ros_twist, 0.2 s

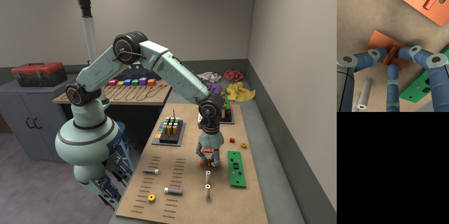R 574 -139 892, 1 0 -100, 100 -1 1, 22, tips 0 -19 147, 16 9 146, -16 10 146. Base. Camera 570 -714 1455, -22 84 -50, 97 20 -9

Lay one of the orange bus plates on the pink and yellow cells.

twist: {linear: {x: 0.000, y: 0.001, z: -0.018}, angular: {x: 0.00, y: 0.00, z: 0.02}}
gripper: {position: 0.013}
thumb: {thumb_x: 0.000, thumb_y: 0.027, thumb_z: -0.001}
index: {index_x: -0.022, index_y: -0.011, index_z: -0.002}
middle: {middle_x: 0.022, middle_y: -0.009, middle_z: -0.003}
cmd_vel: {linear: {x: 0.000, y: 0.000}, angular: {z: 0.00}}
